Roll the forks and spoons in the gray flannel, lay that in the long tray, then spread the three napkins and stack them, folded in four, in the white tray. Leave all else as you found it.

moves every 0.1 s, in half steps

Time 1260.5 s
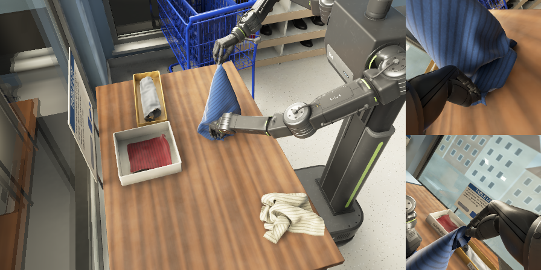C546 R512693536463586465426450455000t513530606i516542605m502540606r489539602l477540591e586655624 L512768503499600502541503409000t513469604i518460605m504460606r489462603l476460592e576690447

hold
hold
L504496499t503472486m500510494
L504494499t502474488i498514494
L502488499t502476489i498513494m500509495
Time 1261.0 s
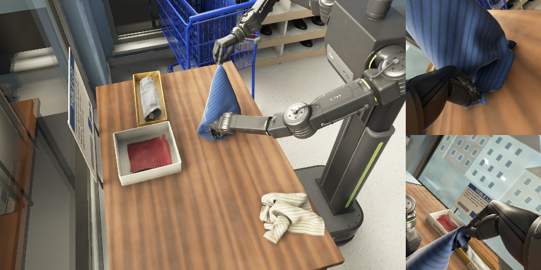C546 R512693536463586465426450455000t513530606i516542605m502540606r489539602l477540591e586655624 L512768503499600502541503409000t514468604i518460605m503460606r489462603l476460592e576690446

L502484499t502477490i498513494
L502478499t502478491
L504474499i499512495m500508496
L504472499t502479491
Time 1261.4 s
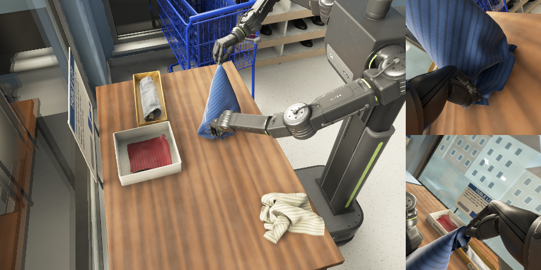C546 R512693536463586465426450455000t513530606i516542605m502540606r489539602l477540591e586655624 L512764503499600502541503409000t513469605i518460605m506460606r489462603l476460592e575688444

L504472499i498511495m499507496
L502472499
L503474497
L503474497i496509496
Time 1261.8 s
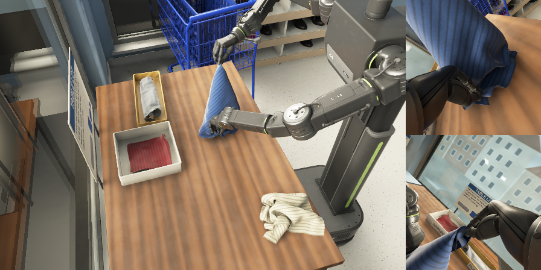C546 R512693536463586465426450455000t513530606i516542605m502540606r489539602l477540591e586655624 L512760503499600502541503409000t514469605i521461604m505460606r489462603l476460592e574685441

L502476499
L504482499
L504488499
L502492499i495508496
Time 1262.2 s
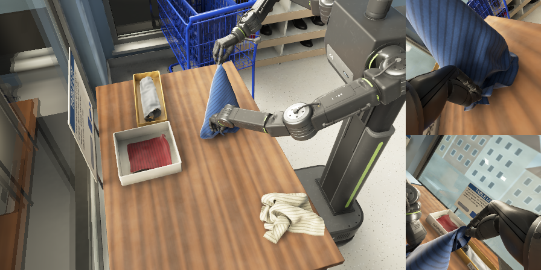C546 R512693536463586465426450455000t513530606i516542605m502540606r489539602l477540591e586655624 L512758503499600502541503409000t514468604i521461604m505460606r489462603l476460592e574683439

Lt501480492
hold
hold
hold
